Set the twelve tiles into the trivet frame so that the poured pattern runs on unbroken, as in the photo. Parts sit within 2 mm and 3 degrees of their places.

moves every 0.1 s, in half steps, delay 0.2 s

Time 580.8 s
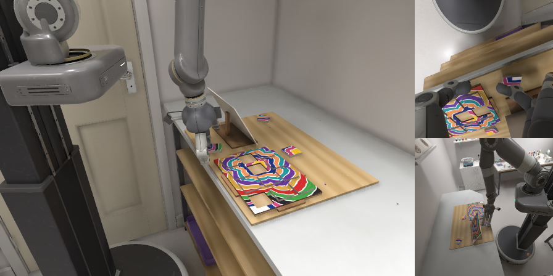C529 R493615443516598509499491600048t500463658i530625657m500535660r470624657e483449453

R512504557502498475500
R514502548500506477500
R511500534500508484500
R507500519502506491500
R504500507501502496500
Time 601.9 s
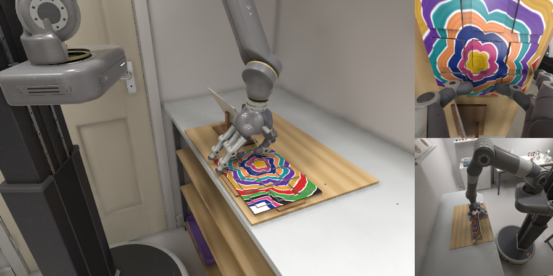C529 R525618438490599511407495463044t500466657i530610668m500533660r470609668e491463455

R502500500
R500494500t500497501
R500484500t500495501m500502500
R500466500t500497500i500504497r500504497
R498444499500500498500t500498502i500509494m500505505r500510493
R491412498498502490500t500496510i500510493m500512517r500512492
R483388498493502481500t500490517i500509493r500510492
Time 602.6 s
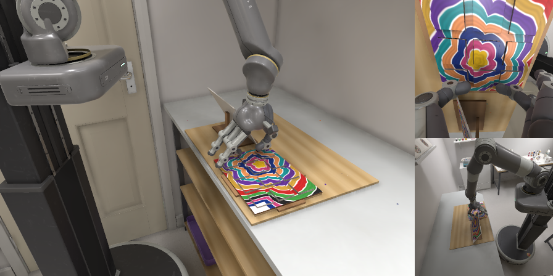C529 R525610438491599511407496463050t500462659i530613666m500535662r470613666e487457455

R475390500491502471500i500507495
R473410501490502468500m500501503r500503497
R481442499492500477500i500503498m500500501r500503497
R491472498495500489500i500501499r500503497
R500490498497500495500r500503497
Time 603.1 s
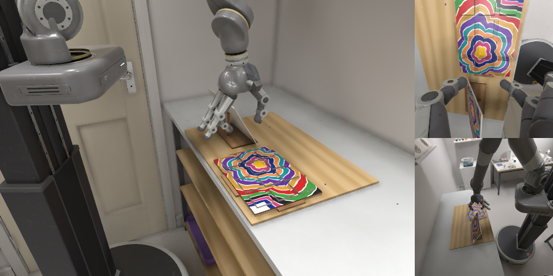C529 R520585438515599504408515464072t500451676i530624657m500546678r470620661e463432453

R500498500r500503497
Ri500503497r500503497
Rr500503497
hold
Rr500505496
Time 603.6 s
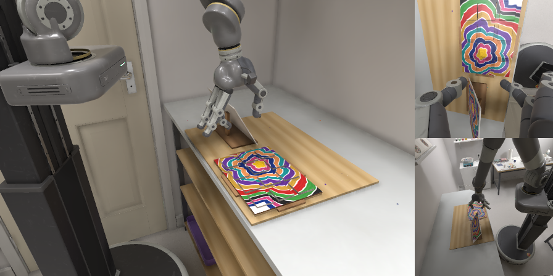C529 R520584438517598503408517464071t500452676i530622660m500546678r470616664e461430453

hold
Ri500504496
Rr500505496
Rr500505496
Ri500503497
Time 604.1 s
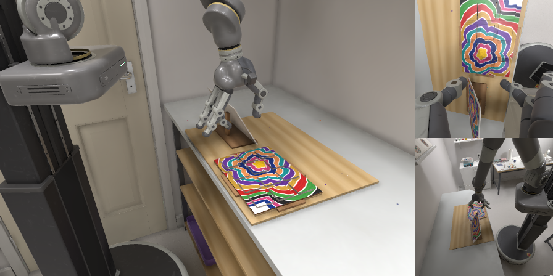C529 R520584438517598503408517463071t500452676i530622660m500546678r470621661e461430453

hold
Ri500503497r500502498
hold
hold
Ri500503497
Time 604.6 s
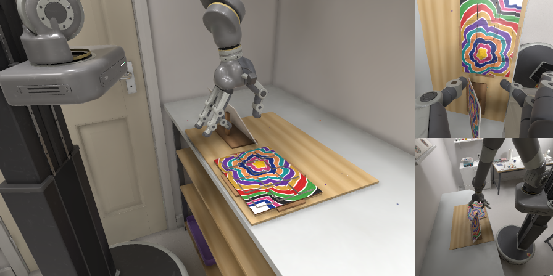C529 R520584438517598503408517463071t500452676i530621660m500546678r470623659e461430453

Rr500503497
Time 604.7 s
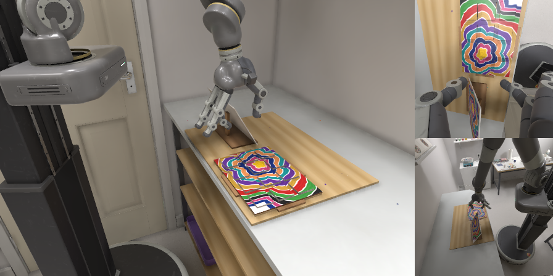C529 R520584438517598503408517463071t500452676i530621660m500546678r470623659e461430453

hold
Ri500503497
hold
Ri500503497
Ri500503497
Ri500503497
Ri500503497
hold
hold
hold
Ri500506495
hold
hold
Ri500505496
Ri500505496
Ri500505496
Ri500504496
hold
Ri500503497
hold
Ri500503497
Ri500504496
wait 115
done
